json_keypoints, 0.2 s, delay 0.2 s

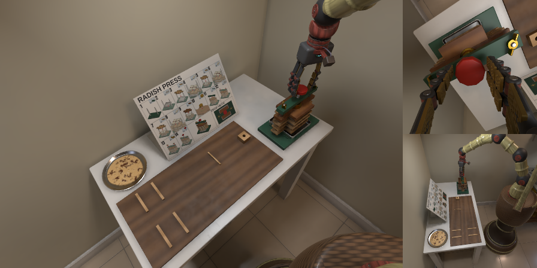R 699 0 231, 1 0 -100, -19 98 0, 57. Camera 47 335 801, 62 6 -78, -1 -100 -8
{"arm": {"points": [698.1, -1.0, 351.1, 706.6, -38.2, 231.0, 691.8, 37.3, 231.2]}}

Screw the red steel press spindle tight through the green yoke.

{"arm": {"points": [698.8, -0.9, 351.4, 711.5, -29.4, 231.4, 687.8, 28.9, 231.5]}}
